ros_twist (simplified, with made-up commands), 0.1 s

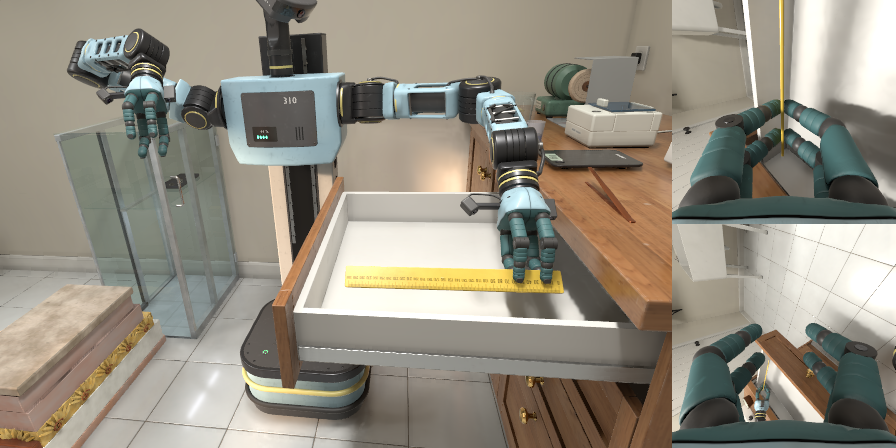R 480 -150 410, 67 24 -71, -66 -24 -71, 44, tips 19 -30 131, 19 30 131, -19 31 131, -19 -31 131. L 632 508 236, 74 1 -67, -67 -2 -74, 0, tips 19 5 131, 19 -8 131, -19 -8 131, -19 5 130. Camera 1192 322 553, -91 -16 -39, -15 99 -5

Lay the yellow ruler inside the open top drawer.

right_twist: {linear: {x: 0.000, y: 0.000, z: 0.000}, angular: {x: 0.00, y: 0.00, z: 0.00}}
right_gripper: {position: 0.044}
right_thumb: {thumb_x: 0.000, thumb_y: 0.000, thumb_z: 0.000}
right_index: {index_x: 0.000, index_y: 0.000, index_z: 0.000}
right_middle: {middle_x: 0.000, middle_y: 0.000, middle_z: 0.000}
right_ring: {ring_x: 0.000, ring_y: 0.000, ring_z: 0.000}
left_twist: {linear: {x: 0.005, y: 0.003, z: -0.090}, angular: {x: 0.00, y: 0.00, z: 0.00}}
left_gripper: {position: 0.000}
left_thumb: {thumb_x: 0.000, thumb_y: 0.000, thumb_z: 0.000}
left_index: {index_x: 0.000, index_y: 0.000, index_z: 0.000}
left_middle: {middle_x: 0.000, middle_y: 0.000, middle_z: 0.000}
left_ring: {ring_x: 0.000, ring_y: 0.000, ring_z: 0.000}
